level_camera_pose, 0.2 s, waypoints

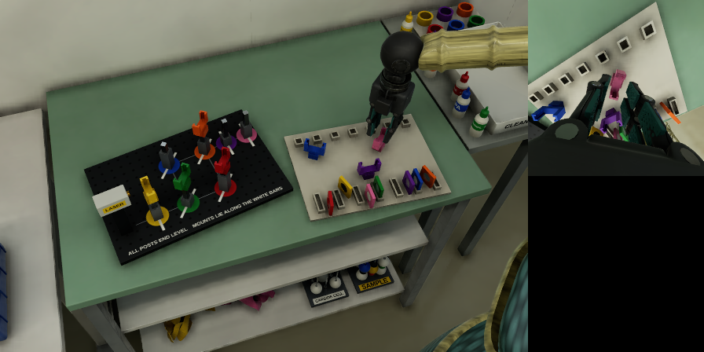R 270 963 827, 0 100 0, 84 0 -54, 30. Camera 1849, -1 81 58, 100 1 0
R567741457500600500584500446030

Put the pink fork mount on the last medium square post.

R568741457500600500584500446030
